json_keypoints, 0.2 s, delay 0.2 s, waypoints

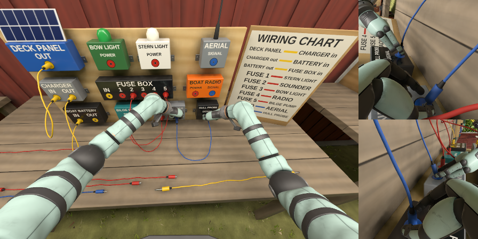R 663 -156 79, 68 4 -73, -8 100 -2, 11, tips 13 23 105, 13 56 105, 6 37 62. L 659 11 83, 51 3 -86, -4 100 1, 11, tips 13 -22 104, 13 -56 106, 5 -36 62. Base. Head 0 36. Camera 155 -1 561, 72 0 -70, 0 -100 0
{"right": {"points": [581.1, -160.6, 166.7, 664.4, -171.2, 79.6, 661.9, -140.1, 79.0], "thumb": [12.7, 22.8, 104.8], "index": [12.7, 56.4, 105.4], "middle": [5.5, 36.7, 61.6]}, "left": {"points": [597.1, 8.2, 186.0, 658.1, 26.9, 83.1, 659.2, -4.2, 82.8], "thumb": [12.8, -22.5, 104.2], "index": [13.0, -56.1, 105.5], "middle": [5.1, -36.3, 62.5]}, "base": [0.0, 0.0, 0.000], "head": [-0.002, 0.631]}

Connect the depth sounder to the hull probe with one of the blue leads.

{"right": {"points": [555.5, -161.1, 146.4, 654.7, -170.9, 77.6, 652.6, -139.5, 77.3], "thumb": [13.1, 22.9, 103.9], "index": [13.5, 57.9, 105.2], "middle": [5.5, 36.9, 61.5]}, "left": {"points": [559.4, 7.0, 161.6, 646.4, 26.9, 79.8, 647.6, -4.6, 79.5], "thumb": [12.7, -21.7, 104.8], "index": [13.0, -55.9, 105.2], "middle": [5.0, -36.4, 61.6]}, "base": [0.1, -0.2, 0.000], "head": [-0.005, 0.628]}
